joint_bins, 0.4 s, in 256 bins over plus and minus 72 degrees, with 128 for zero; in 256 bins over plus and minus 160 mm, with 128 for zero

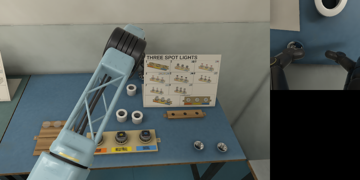R joints 28 69 22 54 -23 61 -97, 905 -279 46, -1 0 -100, 1 100 0, 49, tips 0 -37 159, 30 124 157, 0 35 162, -30 125 157. Torso joints 541. Base. Camera -16 -194 873, 69 -7 -72, -8 -100 2

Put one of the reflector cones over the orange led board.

131 132 128 119 128 132 121 83 128 128 128 128 128 128 128 128 128 128 128 128 128 128 128 128
